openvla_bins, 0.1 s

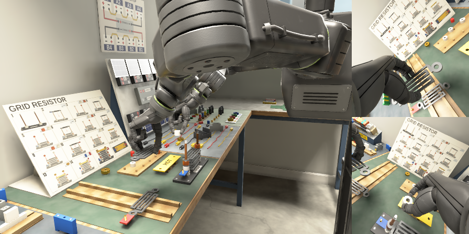R 5 45 816, -9 99 -11, -95 -5 31, 7, tips 13 25 105, 13 52 105, 6 37 54, -8 34 48, -18 34 43. L -75 83 655, 1 98 20, 92 7 -39, 34, tips 12 -14 104, 20 -61 105, 5 -62 105, -9 -35 47, -17 -32 46. Base. Camera 378, -2 -98 -22

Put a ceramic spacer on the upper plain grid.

131 129 126 127 125 127 0 128 128 128 128 128 128 128 129 127 127 129 127 128 128 128 128 128 128 128 128 128 62 128 128 128 128 128 128 128 128 128 128 128 128 128 128 128 128 128 128
